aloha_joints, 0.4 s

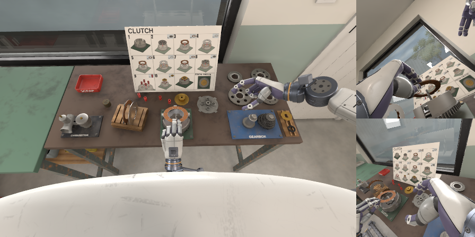R joints 20 75 -44 108 128 -32 -8, 455 -240 201, -19 74 -64, 97 25 0, 65, tips 15 7 125, 24 87 126, 6 87 126, -10 40 66, -21 39 60. L joints -10 7 -52 84 47 69 -55, 406 -2 108, 98 0 -19, -19 0 -98, 0, tips 15 -40 124, 24 -53 126, 6 -54 125, -10 -43 56, -22 -42 51. Torso joints 849. Base. Head -1 62. Camera 115 -1 692, 47 -1 -88, -2 -100 0
[-0.182, 0.129, -0.912, 1.458, 0.821, 1.202, -0.965, 0.00, 0.015, -0.040, 0.124, 0.024, -0.053, 0.126, 0.006, -0.054, 0.125, -0.010, -0.043, 0.056, -0.022, -0.042, 0.051, 0.357, 1.316, -0.763, 1.880, 2.226, -0.558, -0.139, 0.68, 0.015, 0.007, 0.125, 0.024, 0.087, 0.126, 0.006, 0.087, 0.126, -0.010, 0.040, 0.066, -0.021, 0.039, 0.060, 0.849, 0.000, 0.000, 0.000, -0.024, 1.078]

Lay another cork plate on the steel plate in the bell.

[-0.181, 0.127, -0.912, 1.449, 0.822, 1.205, -0.959, 0.00, 0.016, -0.053, 0.119, 0.022, -0.046, 0.123, 0.006, -0.047, 0.121, -0.011, -0.043, 0.056, -0.021, -0.041, 0.051, 0.357, 1.316, -0.763, 1.880, 2.225, -0.558, -0.139, 0.68, 0.015, 0.007, 0.125, 0.024, 0.087, 0.126, 0.006, 0.088, 0.126, -0.010, 0.040, 0.066, -0.021, 0.039, 0.060, 0.849, 0.000, 0.000, 0.000, -0.024, 1.078]
